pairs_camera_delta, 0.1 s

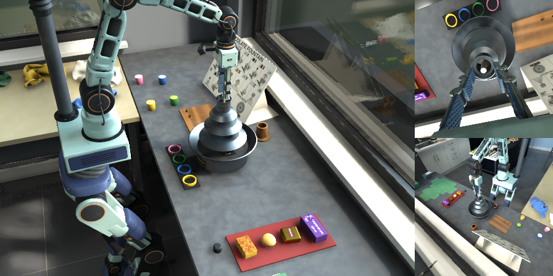R 61 -173 1661, -1 79 62, -28 -59 75, 44. Base. Camera 1971, 0 -79 -62

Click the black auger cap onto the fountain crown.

position x=+0 y=-8 z=-23 rotation rx=-0.3 ry=+0.1 rz=+0.6 grip=+8 | base forward=+0 left=+0 turn_left=+0.0
